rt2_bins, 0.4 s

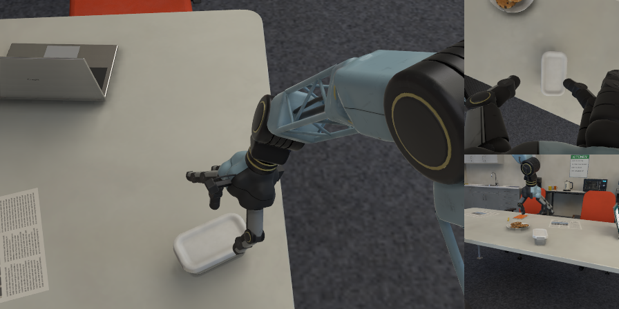R 713 -96 948, 17 33 -93, 93 -36 4, 86, tips 0 -55 176, 30 122 160, 0 55 178, -30 125 157. Camera 271 344 1962, 43 -44 -79, -74 -68 -2

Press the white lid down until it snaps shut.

0 117 129 142 128 128 128 88 128 127 128 128 128 128 128 129 128 128 128 128
